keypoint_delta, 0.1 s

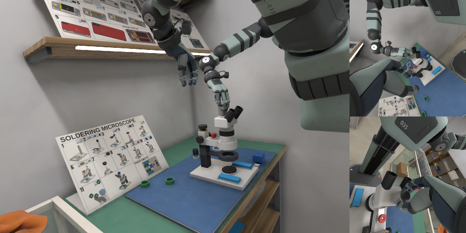R 176 121 770, 0 100 1, 18 1 -98, 27, tips 12 19 104, 20 59 105, 6 58 105, -8 34 52. L 40 6 593, 1 100 0, -59 1 -81, 30, tips 12 -18 105, 20 -60 105, 5 -61 105, -9 -34 55. Base. Camera 420, -2 18 98, 99 11 0

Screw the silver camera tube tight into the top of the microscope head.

R501499501514501484484500513t503518495i499489497m499491497r500500498 L501500501497499495502500502t500500500i500500500m500500500r500500500 B500500500
